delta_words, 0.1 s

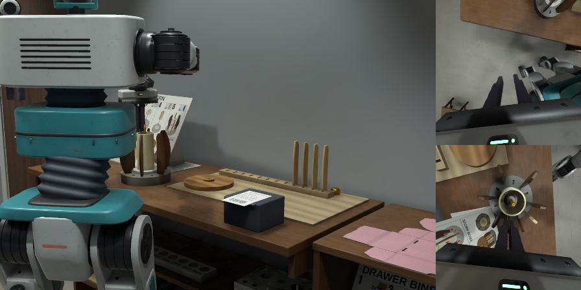R -276 340 1886, 0 100 0, -89 0 -45, 5. L -613 173 1658, 0 100 0, 92 0 -39, 30. Base. Camera 482, 0 19 98, 100 0 0

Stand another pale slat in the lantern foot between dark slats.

R right 1 down 1 tipaway 0 open 15 L right 0 B500500500
